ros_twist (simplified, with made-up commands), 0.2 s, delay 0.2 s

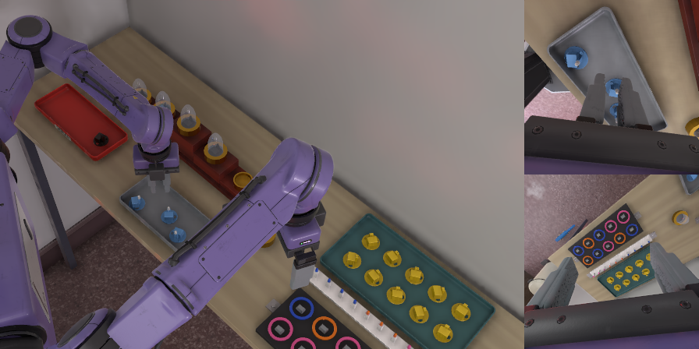R 520 -213 415, 0 0 -100, 0 100 0, 94. L 406 221 79, 0 0 -100, 97 -24 0, 20. Base. Camera 260 -685 1323, 24 55 -80, 94 -35 5

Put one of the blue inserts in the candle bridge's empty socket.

right_twist: {linear: {x: 0.000, y: 0.000, z: 0.000}, angular: {x: 0.00, y: 0.00, z: 0.00}}
right_gripper: {position: 0.094}
left_twist: {linear: {x: 0.014, y: -0.077, z: -0.025}, angular: {x: 0.00, y: 0.00, z: -0.08}}
left_gripper: {position: 0.020}
cmd_vel: {linear: {x: 0.000, y: 0.000}, angular: {z: 0.00}}
